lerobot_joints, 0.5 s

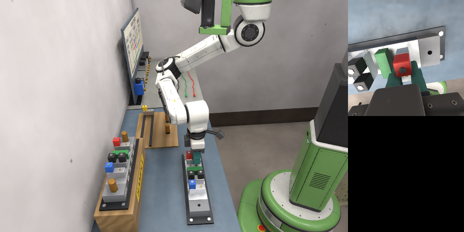R joints -15 64 -101 109 -118 88 -79, 418 367 941, 0 0 -100, 44 -90 0, 21. Torso joints 558. Base. Camera 212 954 1576, 37 -74 -56, -91 -41 -5
{"j1.pos": -15.4, "j2.pos": 64.5, "j3.pos": -101.4, "j4.pos": 108.7, "j5.pos": -117.9, "j6.pos": 88.3, "j7.pos": -79.1, "grip.pos": 22, "t1.pos": 558.1, "forward.pos": 0.0, "left.pos": 0.0, "turn_left.pos": 0.0}

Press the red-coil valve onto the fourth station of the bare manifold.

{"j1.pos": -15.3, "j2.pos": 63.4, "j3.pos": -102.9, "j4.pos": 107.2, "j5.pos": -119.3, "j6.pos": 86.7, "j7.pos": -79.7, "grip.pos": 0, "t1.pos": 558.1, "forward.pos": 0.3, "left.pos": -0.1, "turn_left.pos": 0.0}
